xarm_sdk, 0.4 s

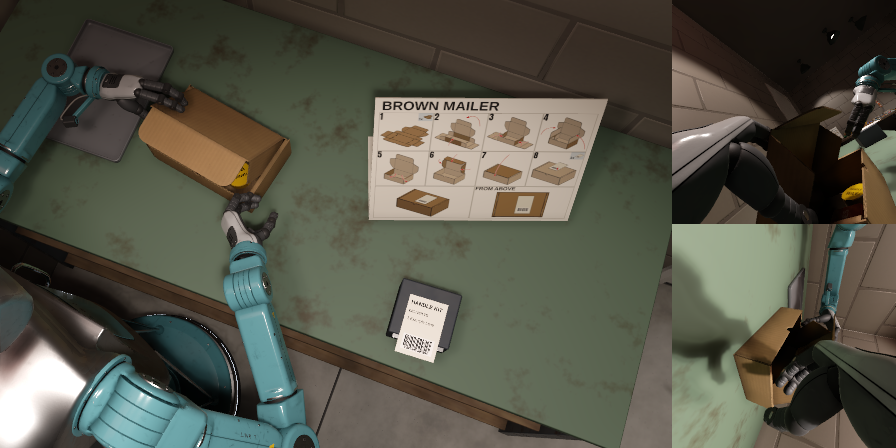R 461 -166 931, 80 -12 -59, 14 99 -1, 29, tips 15 25 124, 21 69 125, 4 69 125. L 540 100 947, 11 -81 -58, -29 53 -79, 85, tips 15 3 124, 21 -97 125, 4 -97 125. Base. Camera 178 -479 2173, 25 13 -96, 48 -87 0
right.set_servo_cartesian([461.2, -166.3, 931.4, -179.3, 53.7, 172.5])
right.set_gripper_position(257)
right.move_thumb(14.5, 24.8, 124.3)
right.move_index(20.8, 69.0, 125.1)
right.move_middle(3.9, 68.7, 124.9)
left.set_servo_cartesian([539.7, 100.4, 947.4, -126.2, -10.2, -165.0])
left.set_gripper_position(753)
left.move_thumb(15.2, 3.0, 123.9)
left.move_index(20.7, -97.1, 125.2)
left.move_middle(3.7, -97.0, 125.2)
base.move(0.0, 0.0, 0.0)

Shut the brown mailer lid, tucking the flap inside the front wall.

right.set_servo_cartesian([411.9, -171.3, 963.9, -199.0, 29.3, 160.6])
right.set_gripper_position(272)
right.move_thumb(14.6, 23.9, 124.3)
right.move_index(20.8, 69.8, 125.1)
right.move_middle(4.0, 69.5, 124.9)
left.set_servo_cartesian([534.3, 95.0, 939.5, -132.0, -7.4, -169.7])
left.set_gripper_position(833)
left.move_thumb(16.1, 12.0, 120.6)
left.move_index(21.2, -96.0, 125.0)
left.move_middle(3.8, -97.2, 125.2)
